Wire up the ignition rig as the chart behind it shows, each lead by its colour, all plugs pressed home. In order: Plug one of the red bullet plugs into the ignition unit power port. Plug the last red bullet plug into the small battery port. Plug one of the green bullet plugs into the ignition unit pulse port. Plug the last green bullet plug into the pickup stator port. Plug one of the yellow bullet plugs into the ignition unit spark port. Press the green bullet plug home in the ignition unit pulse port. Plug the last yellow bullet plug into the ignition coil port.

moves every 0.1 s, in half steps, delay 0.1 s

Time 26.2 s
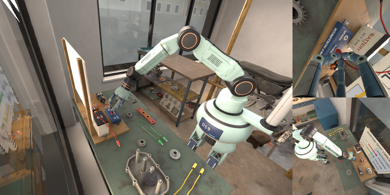C533 R461639416453579461440439448003t500491644i508506646m492504646e554530428

R503516502
R503516502
hold
R501516498
hold
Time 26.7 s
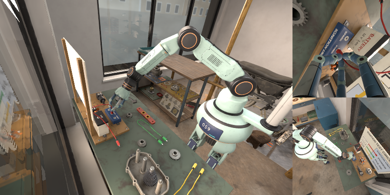C533 R462639416453579461441438448002t500494642i508507646m492505646e554530428

hold
R498506499
R498496499t500515490
R498496499t500509494i478485482m522487482
R498496499t500498500i493495494m507497494
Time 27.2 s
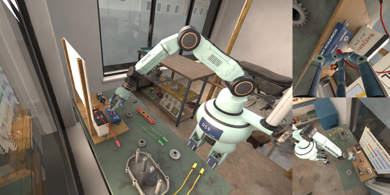C533 R462638416453579461440439448001t500494642i508506646m492504646e554530428

Rt500490504i505503500m495504500
Rt500489505i507504501m493508502
Rt500488505i507505501m492509502
Rt500494502m495505501
R501500503t500499500i501501500m498501500
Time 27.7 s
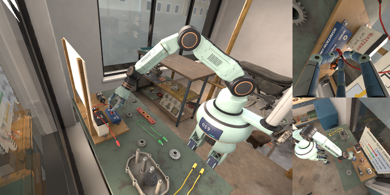C533 R461638416453579461440439448017t500483647i514508646m486508646e554529428

R501498503t500502499m500499500
R503496502m501499500
R505494503t500501500
R507490504
R510486506t500498500i501501500m499501500
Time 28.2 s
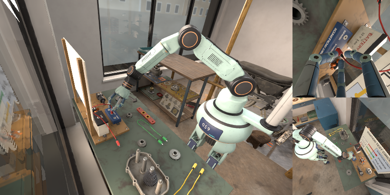C533 R462637416453579461440439448020t500482646i516509646m485509646e555529428

R517474510498502496500m498501500
R527464509491508492500
R539454493481516482500
R547452472472524469500
R541466454470528464500
